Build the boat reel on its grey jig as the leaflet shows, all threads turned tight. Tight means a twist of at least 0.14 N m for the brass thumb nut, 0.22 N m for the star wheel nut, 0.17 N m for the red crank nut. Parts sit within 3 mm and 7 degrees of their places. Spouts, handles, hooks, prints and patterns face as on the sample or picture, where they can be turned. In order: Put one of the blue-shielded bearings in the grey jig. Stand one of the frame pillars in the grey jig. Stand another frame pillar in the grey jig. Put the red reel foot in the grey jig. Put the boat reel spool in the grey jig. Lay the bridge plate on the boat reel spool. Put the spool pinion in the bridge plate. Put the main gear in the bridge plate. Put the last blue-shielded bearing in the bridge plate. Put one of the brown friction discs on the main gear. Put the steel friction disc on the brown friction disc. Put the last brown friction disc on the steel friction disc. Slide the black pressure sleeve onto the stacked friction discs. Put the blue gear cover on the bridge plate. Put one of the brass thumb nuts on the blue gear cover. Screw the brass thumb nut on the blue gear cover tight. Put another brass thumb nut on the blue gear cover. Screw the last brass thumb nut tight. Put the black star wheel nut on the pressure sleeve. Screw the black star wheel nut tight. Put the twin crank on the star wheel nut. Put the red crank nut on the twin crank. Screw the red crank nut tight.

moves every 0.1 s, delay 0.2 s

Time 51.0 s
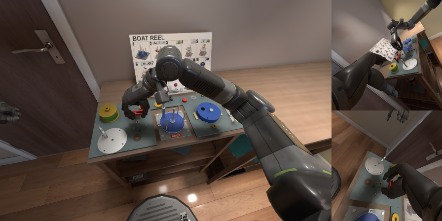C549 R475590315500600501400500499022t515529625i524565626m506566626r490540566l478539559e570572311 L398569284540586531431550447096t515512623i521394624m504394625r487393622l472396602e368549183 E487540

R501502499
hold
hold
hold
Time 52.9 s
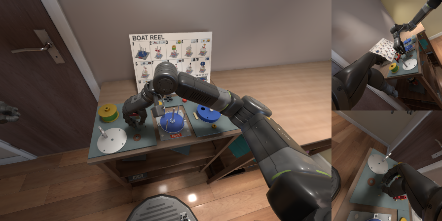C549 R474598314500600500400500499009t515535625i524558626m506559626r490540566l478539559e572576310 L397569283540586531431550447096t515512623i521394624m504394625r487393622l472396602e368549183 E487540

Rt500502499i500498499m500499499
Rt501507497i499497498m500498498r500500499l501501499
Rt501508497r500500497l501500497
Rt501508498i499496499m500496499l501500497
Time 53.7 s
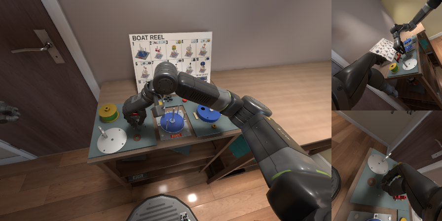C549 R474598314500600500400500499003t515537625i524554626m506556626r490540561l479539555e572576310 L397569283540586531431550447096t515512623i521394624m504394625r487393622l472396602e368549183 E487540

R501496500
R501489500
R504479498501501500500
R510470495501503500500
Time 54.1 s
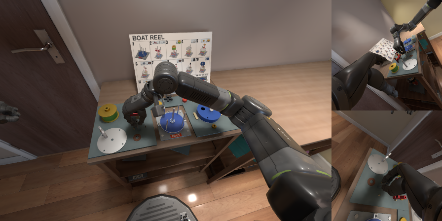C549 R474597314500600500400500499003t515537625i524554626m506557625r490541560l479540554e571575310 L397569283540586531431550447096t515512623i521394624m504394625r487393622l472396602e368549183 E487540

R520463492500505500500
R533459490500507500500
R544458492500508500500
R550461497500509500500
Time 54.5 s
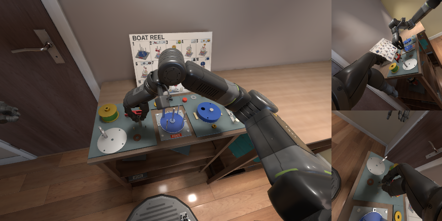C549 R483582311500600501400500506003t515537625i524554626m506557625r490541560l479540554e576569311 L398569283540586531432550447096t515512623i521394624m504394625r487393622l472396602e368549183 E487540

R552466507499508500500t500507498r500501499
R551472519499508500500t500508497l500501499
R548479533500508500500i499496498m500496498r500501498e534488484
R543488543500508500500l500501499
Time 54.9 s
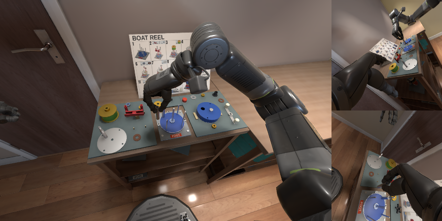C549 R499571314499600500401499515003t515537625i524554626m506557625r490541559l479540554e590563306 L397569283540586531432550447096t515512623i521394624m504394625r487393622l472396602e367549183 E487540

R536500546500508500500l500500499
R528514541500507499500
R519521531500506499500
R510522517500504500500
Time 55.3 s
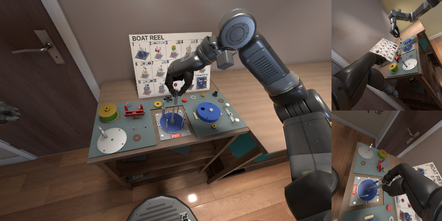C549 R515572332500600500404500527003t515537624i524554625m506557625r490542558l478541553e599562301 L397569283540586531432550447096t515512623i521394624m504394625r487393622l472396602e367549183 E487540

R504516506
R501509500501501500500
hold
R500500499
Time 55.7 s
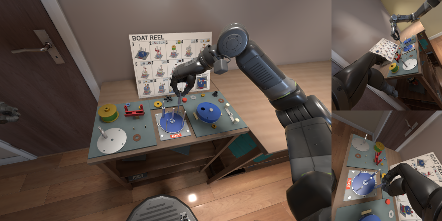C549 R516577335500600500404500529003t515537624i524554625m506557625r490542558l478541553e601565299 L397569283540586531431550447096t515512623i521394624m504394625r487393622l472396602e367549183 E487540

hold
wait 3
R502500499
R503501499500500502500
R504503499
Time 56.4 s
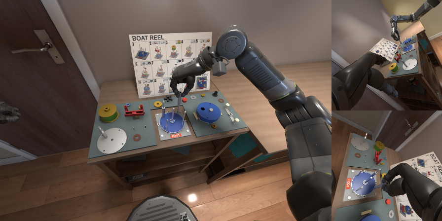C549 R516578335500600500404500530003t515537624i524554625m506557625r490542558l478541553e601565299 L397569283540586531431550447096t515512623i521394624m504394625r487393622l472396602e367549183 E487540

R503503500501500503500
R502504500
R502504500
R501503499
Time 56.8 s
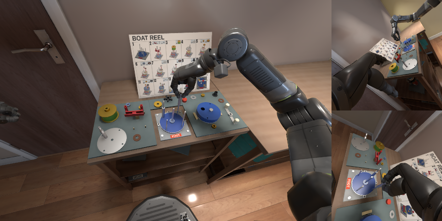C549 R517579335497600501405497530003t515537624i524554625m506557625r490542558l478541553e603567297 L397569283540586531431550447096t515512623i521394624m504394625r487393622l472396602e367549183 E487540

hold
hold
hold
R501508500
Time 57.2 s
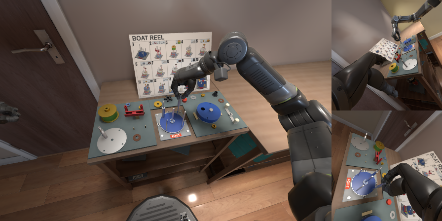C549 R517580335497600501405497530003t515537624i524554625m506557625r490542558l478541553e603567297 L397569283540586531431550447096t515512623i521394624m504394625r487393622l472396602e367549183 E487540

R501517500
R501524499
R501523499
R501523499
R501522500
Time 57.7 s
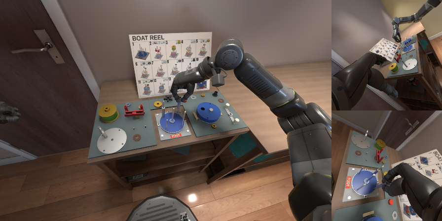C549 R517587335497600501405497530003t515537624i524554625m506557625r490542558l478541553e605570295 L397569283540586531431550447096t515512623i521394624m504394625r487393622l472396602e367549183 E487540

R501519500
R501514499
hold
R501502499
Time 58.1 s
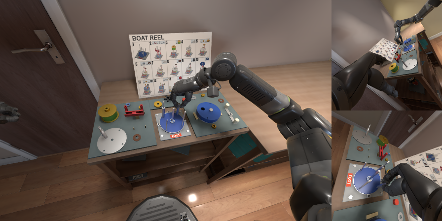C549 R517595335497600501405497530003t515537624i524554625m506557625r490542558l478541553e606574293 L397569283540586531431550447096t515512623i521394624m504394625r487393622l472396602e367549183 E487540

hold
Rt501508498r500501499
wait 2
Rt501506498i500497499m500497499
Rt500502500i500499500m500499500
Rt500499500i500501500m500501500
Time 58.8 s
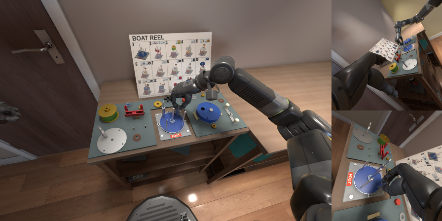C549 R517596335497600501405496530004t515536625i524554626m506557626r490543557l478541552e606574293 L397569283540586531431550447096t515512623i521394624m504394625r487393622l472396602e367549183 E487540

Rt500499500i499501500m500501500
Rt500498500i499502500m500502500
Rt500498500i500503500m500503500
Rt500498500
Rt500499500i500503500m500501500r500499501l500500501
R501497500r500498503l500500503
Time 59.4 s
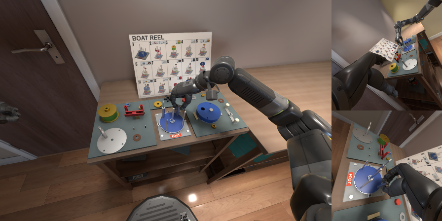C549 R517596335497600501405497530010t515534625i524558626m506560625r490543557l478541552e606574293 L397569283540586531431550447096t515512623i521394624m504394625r487393622l472396602e367549183 E487540

R501489500r500498504l500499503
R500478500500501500500t500498500i500503500m500501500r500497504l500500503
R498471499500507500500t500495500i500506500m500505500r500498503e497485507
R495470500500513500500r500500502l501500502
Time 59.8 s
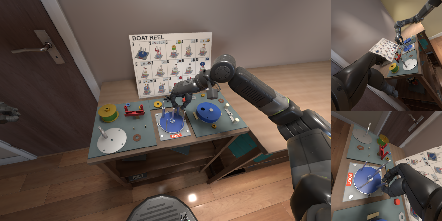C549 R516591335497600501405497530013t515533625i523561626m506561625r490539562l478540556e605573294 L397569283540586531431550447096t515512623i521394624m504394625r487393622l472396602e367549183 E487540

R489472500500518500500r500501504l501499503
R483476500500520499500r500500502l500500502
R477480500500521499500r500500502l500500501
R474483500500521500500r500501501l500499501
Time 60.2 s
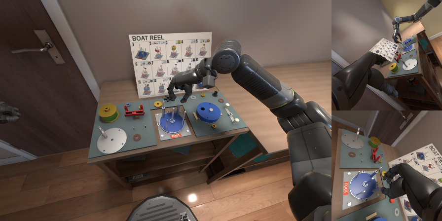C549 R513582335497600501413497549021t515529625i523565626m506565626r490539565l478540559e602567298 L397569283540586531431550447096t515512623i521394624m504394625r487393622l472396602e367549183 E487540

R472487500500521500500
R471490501500521500500
R471493501499521500500
R470495501499521500500
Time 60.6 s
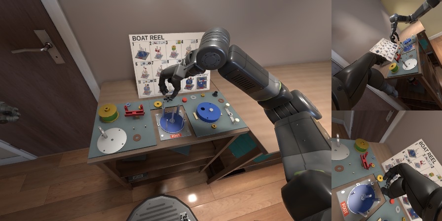C549 R502577336499600502430498571021t515529625i523565626m506565626r490540566l478539560e590564306 L397569283540587531431550447096t515512623i521394624m504394625r487393622l472396602e367549183 E487540

R470498501500522500500
R470501500500521500500
R472505500500521500500
R472508500500521500500
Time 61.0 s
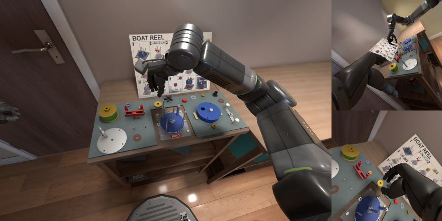C549 R490577336499600501453499588021t515529625i523565626m506565626r490540566l478539560e575561312 L397569283540587531431550447096t515512623i521394624m504394625r487393622l472396602e368549183 E487540

R474513501500521500500
R476517500499521500500e465493504
R482522500499521500500e473487503
R487524500500521500500e478483502
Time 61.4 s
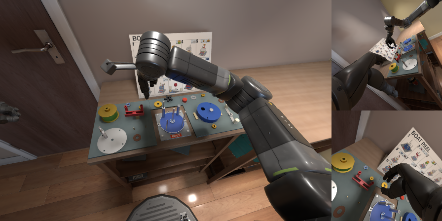C549 R479583337500600500482500598021t515529625i523565626m506565626r490540566l478539560e560560315 L398569283540586531431550447096t515512623i521394624m504394625r487393622l472396602e368549183 E487540

R494523500500518500500e484488501
R497519500500513500500e489490500
R500511500500507500500e495494500
R501505499
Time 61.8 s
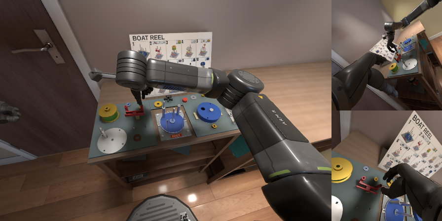C549 R476590337500600500503500600021t515529625i523565626m506565626r490540566l478539560e554555315 L398569283540586531431550447096t515512623i521394624m504394625r487393622l472396602e368549183 E487540

hold
hold
R501499499
hold
hold
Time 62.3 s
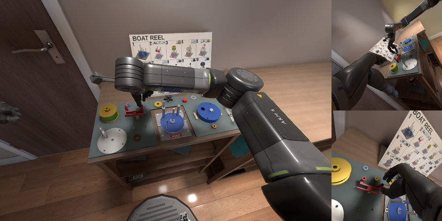C549 R476592337500600500505500600021t515529625i523565626m506565626r490540566l478539560e554554315 L398569283540586531431550447096t515512623i521394624m504394625r487393622l472396602e368549183 E487540

R501506499
R500513499
R500517499
R501515500
R501509499
hold
